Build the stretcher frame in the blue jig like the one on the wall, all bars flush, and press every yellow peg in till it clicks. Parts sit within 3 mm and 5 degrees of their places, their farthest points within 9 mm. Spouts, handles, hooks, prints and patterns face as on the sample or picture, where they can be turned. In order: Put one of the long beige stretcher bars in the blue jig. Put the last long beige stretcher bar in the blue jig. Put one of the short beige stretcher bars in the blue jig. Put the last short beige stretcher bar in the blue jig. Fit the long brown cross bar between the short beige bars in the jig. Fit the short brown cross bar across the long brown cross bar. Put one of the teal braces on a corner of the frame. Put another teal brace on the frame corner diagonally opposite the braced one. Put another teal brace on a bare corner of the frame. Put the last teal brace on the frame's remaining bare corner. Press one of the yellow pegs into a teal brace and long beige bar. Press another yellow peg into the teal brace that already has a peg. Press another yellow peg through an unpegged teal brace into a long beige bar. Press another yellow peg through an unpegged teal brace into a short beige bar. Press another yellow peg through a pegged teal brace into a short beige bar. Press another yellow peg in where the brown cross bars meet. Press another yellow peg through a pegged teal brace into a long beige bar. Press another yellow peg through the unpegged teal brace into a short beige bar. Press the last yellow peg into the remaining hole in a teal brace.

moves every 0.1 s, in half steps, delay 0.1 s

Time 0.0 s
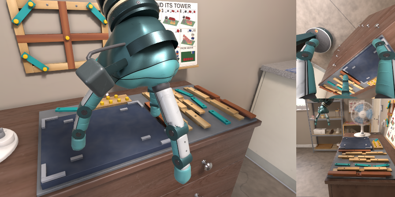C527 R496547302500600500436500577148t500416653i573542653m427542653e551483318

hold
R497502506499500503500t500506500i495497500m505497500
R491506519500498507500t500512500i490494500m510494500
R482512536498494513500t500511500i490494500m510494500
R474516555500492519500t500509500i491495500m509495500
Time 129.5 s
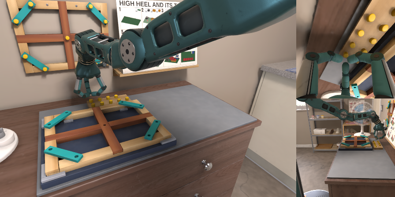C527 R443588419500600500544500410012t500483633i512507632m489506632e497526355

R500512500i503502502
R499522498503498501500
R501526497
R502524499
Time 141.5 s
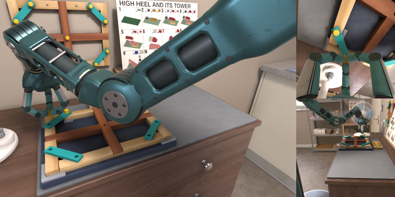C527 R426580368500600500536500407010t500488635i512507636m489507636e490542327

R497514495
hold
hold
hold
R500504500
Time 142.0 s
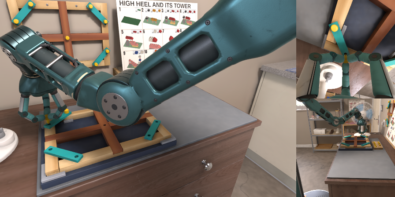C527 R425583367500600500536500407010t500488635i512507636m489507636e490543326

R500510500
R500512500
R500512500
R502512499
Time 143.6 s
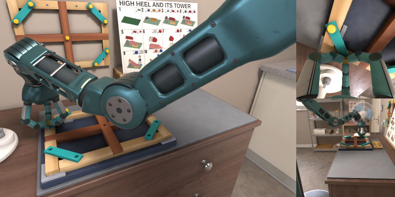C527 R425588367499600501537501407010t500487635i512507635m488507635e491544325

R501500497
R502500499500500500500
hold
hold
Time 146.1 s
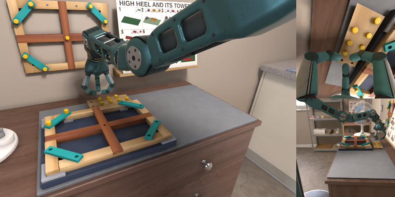C527 R451587422500600500529500404024t500479636i517510636m483510636e500530356

hold
hold
hold
R500512500
R500524500499500498500
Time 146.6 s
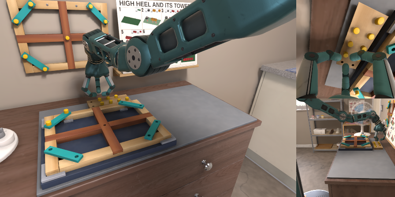C527 R451588422500600500529500404024t500479636i518510637m483510636e500530356

R500528500
R500524500
R500516500
R500506500
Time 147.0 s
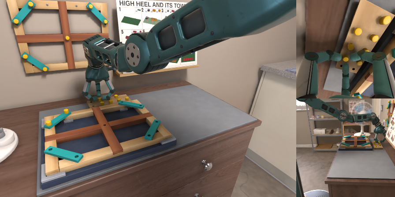C527 R451593422500600500529499404024t500479636i518510637m483510636e500528357

hold
hold
Rt500505500i495497500m504498500
hold
Rt500505500m504497500
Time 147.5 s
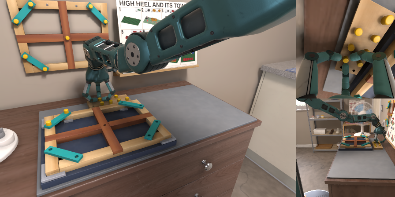C527 R451594422500600500529500404022t500480637i517510637m483510636e499528357

Rt500504500i495497500m504497500
Rt500504500i495497500m504498500
Rt500500499i499499499m501500499
Rt500507494i489494490m511494491
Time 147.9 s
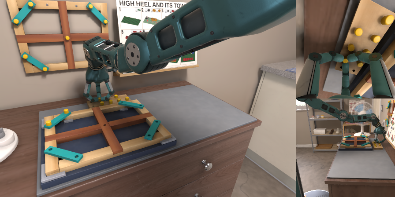C527 R451594422500600500529500404012t500486637i512507638m488507637e499528357

Rt500515488i480489480m520488481
Rt500519484i475486473m525486474
hold
Ri475486474
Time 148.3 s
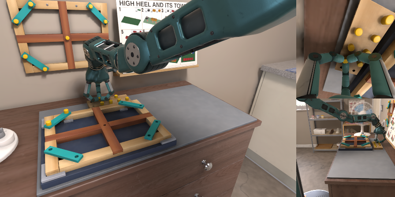C527 R451594422500600500529500404010t500487635i511506636m489507635e499528357

hold
hold
R500490500
R500482500
R500476500
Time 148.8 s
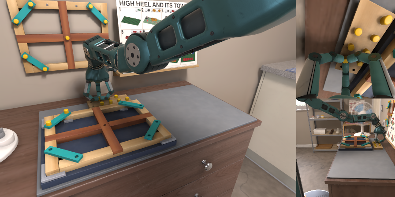C527 R451593422500600500529500404010t500487635i511506636m489507635e500528356

R500472500
R503460498
R512452493
R535452481
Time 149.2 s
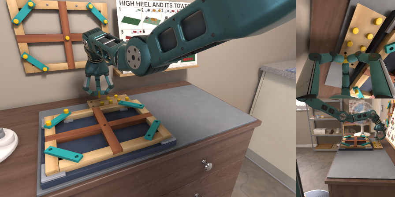C527 R452586422500600500529500404010t500487635i511506636m489507635e500530356

R560460467500500500500
R578476456
R585492452
R580506455
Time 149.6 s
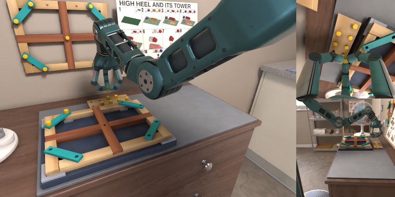C527 R464579415500600501529501404010t500487635i511506636m489507635e507542351

R565512464
R543518475
R525520487
R510514497
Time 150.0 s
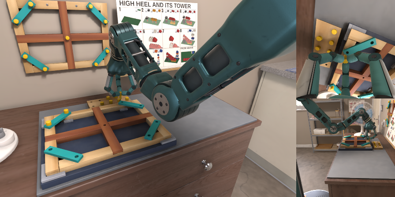C527 R476581408500600500529501404010t500487635i511506636m489507635e516552344

R502506499
hold
hold
R499504498
R501510497
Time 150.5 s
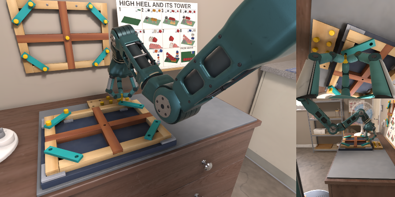C527 R477583408500600500529500404010t500487635i511506636m489507635e517553343

R502514499
R500512500
R500512500
R499512498
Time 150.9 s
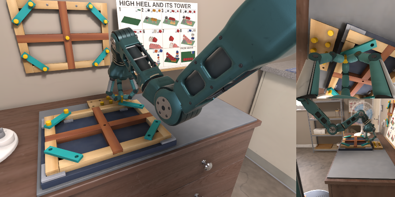C527 R477585408500600500529500404010t500487635i511506636m489507635e518554342

R501516497
R500520500
R500524500
R501528497
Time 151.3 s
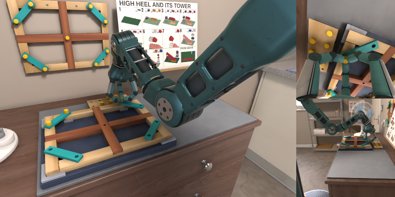C527 R477587408500600500529500404010t500487635i511506636m488507635e518554342

R501534497
R501536497496500498500
R501530497
hold
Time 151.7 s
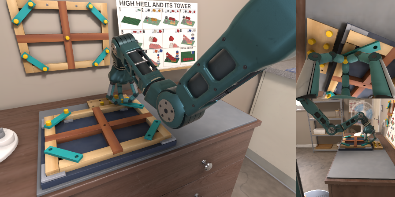C527 R477588408499600501529501404010t500487635i511506635m488507635e519555341

R501520497
R501510497
R499504498497500499500
R499500498500500500500
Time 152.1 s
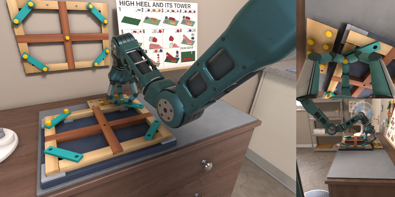C527 R477588408500600500529500404010t500487635i511506635m488507635e518555341

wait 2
R500500500t500514489i480488482m520489482
R500498500t500505497i492495495m508496495
Rt500499500i500500501m500500501
R500496500t500498500i501501500m499501500
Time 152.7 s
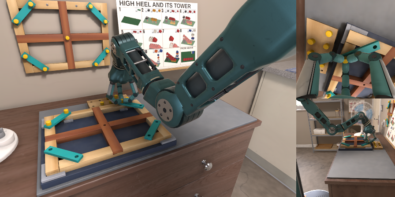C527 R477588408500600500529500404010t500487635i511506636m489507635e519555341

R497488499t500498500i502501500m498501500
R491478501t500498499i502501499m498501499
R472470507t500496500i505503500m496502500
R453470514
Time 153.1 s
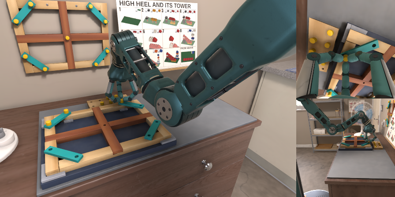C527 R476586408500600500529500404014t500484635i513507636m487508636e518554342

R433482521t500497501m497502501
R420498522
R428516519t500499501
R446526515
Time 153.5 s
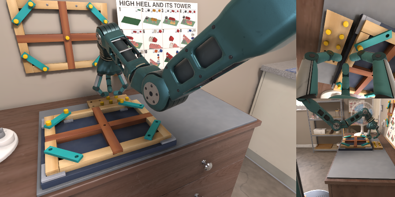C527 R463582411500600500529500404023t500480636i517510636m483510636e509546347

R470530508
R488526503
R498516501
R500506500
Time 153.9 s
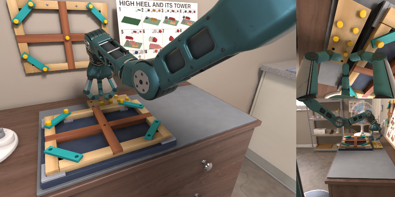C527 R456588414500600500529500404023t500480636i517510637m483510636e505541349

hold
hold
R502512499
R502524499
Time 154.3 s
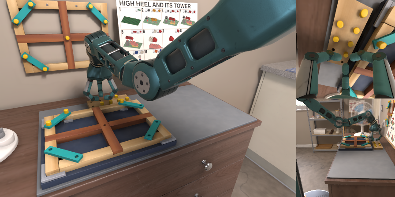C527 R455588414500600500529500404023t500480636i517510637m483510636e505541349

R501530502
R501526502
R500514500
hold
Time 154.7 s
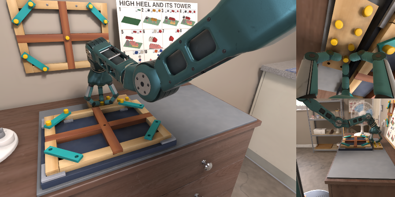C527 R456594414500600500529500404023t500480636i517510637m483510636e505542348

hold
R500500500
Rt500503500i498499500m502499500
Rt500505500i496497500m504498500
Rt500505500
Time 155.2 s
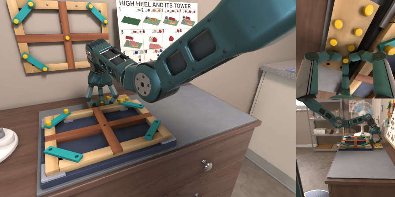C527 R456594414500600500529500404021t500481636i517510637m484509636e505542348

Rt500504500i496497500m504498500
Rt500504500i496497500m504498500
Rt500504500i496497500m504498500
Rt500503497i495497496m505497496
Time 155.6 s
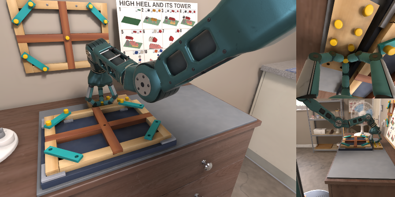C527 R456594414500600500529500404012t500486637i512507637m488507637e505542348

Rt500510491i485491486m515491486
Rt500517484i477487475m523487475
Rt500518484i475486474m525486474
Rt500518485
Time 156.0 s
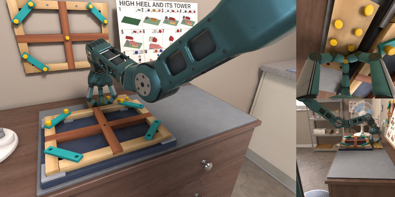C527 R456594414500600500529500404010t500487635i511507636m488507636e505542348

hold
hold
R500490500
R500482500
R500476500
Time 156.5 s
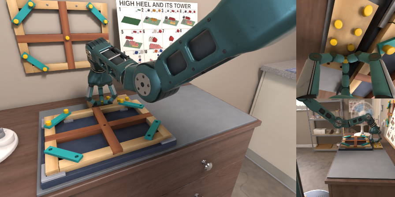C527 R456593414500600500528500404009t500487635i511507636m488507636e505542348

R499472498
R497458495
R496448486
R492450458500502500500
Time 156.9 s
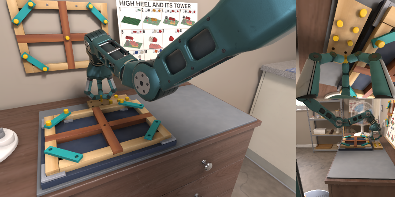C527 R455586413500600500529500404009t500487635i511507636m488507636e505542348

R486462429
R481480405500504500500
R477494395
R475500391
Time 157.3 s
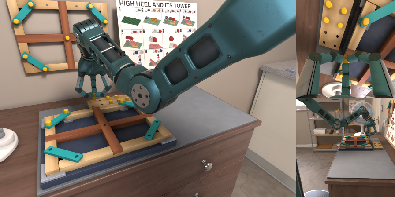C527 R452579397499600501526501404009t500487635i511507636m488507636e504546342

R476500393
R476502393
R476502393
R476500393
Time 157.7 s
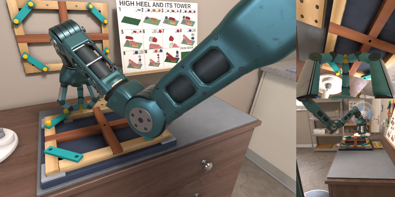C527 R447579375499600501526501404009t500487635i511507636m488507636e503552329

R476500393
R477500395497498499500
R478502399
R481504413499498498500
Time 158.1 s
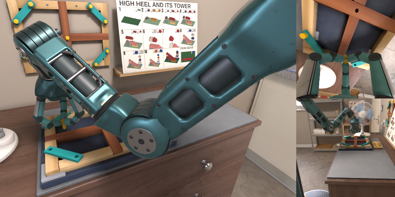C527 R442579353499600501527501404009t500487635i511507636m488507636e501555318

R485510432499498498500
R491516457
R496520477500498500500
R498514489
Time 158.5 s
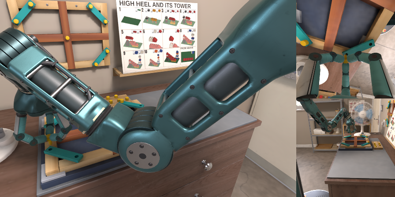C527 R439582340500600500528500404009t500487635i511507636m488507636e501555311

hold
hold
hold
R500504500498500501500
R500508500
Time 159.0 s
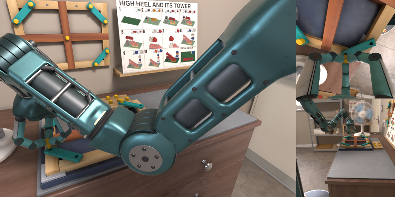C527 R439583339500600501529501404009t500487635i511507636m488507636e501556310

R500512500
R500512500
R500512500
R501512502
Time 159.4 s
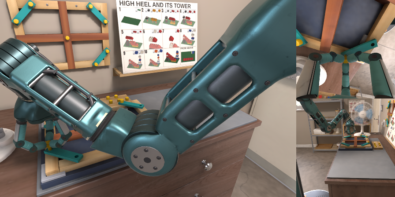C527 R439585339499600500529500404010t500487635i511507636m488507636e502557310

R501516502
R500520500
R500522500499500498500
R502526499
